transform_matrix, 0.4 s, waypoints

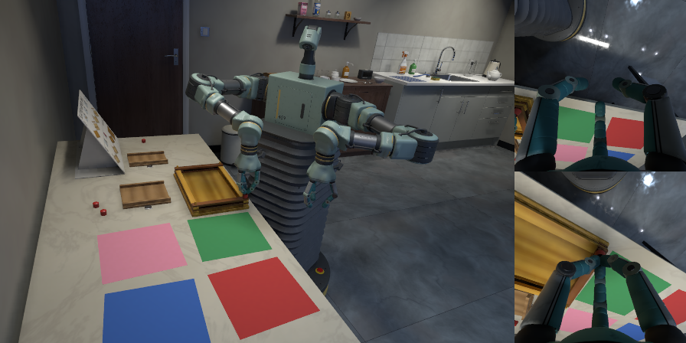R 428 34 79, 0 1 -100, 50 87 0, 0, tips 0 -7 147, 6 3 147, -7 4 147. L 380 297 117, 0 0 -100, -26 97 0, 42, tips 0 29 147, 25 -15 147, -25 -14 147. Base. Camera 1347 702 693, -75 -51 -43, -59 80 9
right matrix: -0.866 0.500 -0.001 0.428 0.500 0.866 0.006 0.034 0.004 0.005 -1.000 0.079; gripper: 0.000; thumb: 0.000 -0.007 0.147; index: 0.006 0.003 0.147; middle: -0.007 0.004 0.147
left matrix: -0.966 -0.257 -0.001 0.380 -0.257 0.966 -0.005 0.297 0.002 -0.005 -1.000 0.117; gripper: 0.042; thumb: 0.000 0.029 0.147; index: 0.025 -0.015 0.147; middle: -0.025 -0.014 0.147
base: 0.000 0.000 0.000

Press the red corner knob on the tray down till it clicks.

right matrix: -0.870 0.493 -0.001 0.428 0.493 0.870 0.005 0.033 0.003 0.004 -1.000 0.060; thumb: 0.000 -0.002 0.144; index: -0.001 0.000 0.144; middle: -0.001 0.000 0.144
left matrix: -0.966 -0.257 -0.002 0.380 -0.257 0.966 -0.007 0.297 0.004 -0.007 -1.000 0.117; thumb: 0.000 0.030 0.146; index: 0.024 -0.015 0.147
